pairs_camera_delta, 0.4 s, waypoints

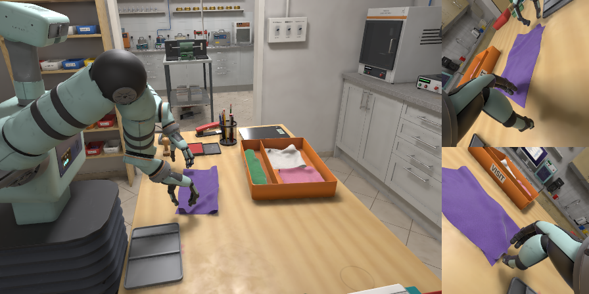R -110 161 847, 3 89 46, 99 -9 11, 26, tips 13 20 104, 18 59 105, 3 59 105. L -153 58 1100, -1 90 44, -82 -26 51, 64, tips 12 -1 104, 18 -77 105, 4 -78 106. Base. Camera 1448, -3 -91 -41

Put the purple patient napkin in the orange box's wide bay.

R: position x=+3 y=-36 z=+2 rotation rx=+6.8 ry=+11.7 rz=+5.7 grip=+1 thumb thumb_x=+0 thumb_y=-1 thumb_z=+0 index index_x=+0 index_y=+0 index_z=+0 middle middle_x=+0 middle_y=+0 middle_z=+0 | L: position x=+36 y=-9 z=-42 rotation rx=-0.4 ry=+15.5 rz=+5.9 grip=+1 thumb thumb_x=+0 thumb_y=+0 thumb_z=+0 index index_x=+0 index_y=+0 index_z=+0 middle middle_x=+0 middle_y=+1 middle_z=-1 | base forward=+0 left=+0 turn_left=+0.0
